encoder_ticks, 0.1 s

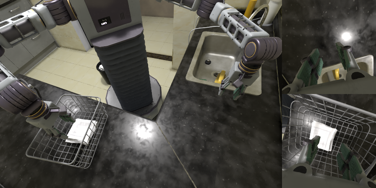R joints 96 63 -99 96 -85 87 -27, 578 -364 901, -4 3 -100, 86 -51 -5, 60. L joints 69 43 -63 66 77 -97 -24, 682 360 848, -7 -8 -99, -68 -73 11, 50. Torso joints 270. Camera 950 -80 1408, -61 10 -78, 34 93 -14
3145,2766,919,3135,1083,3039,1738,60,2835,2536,1331,2794,2921,946,1775,50,270

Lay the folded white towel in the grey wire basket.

3150,2767,922,3137,1086,3047,1740,67,2834,2539,1331,2801,2918,948,1779,58,270
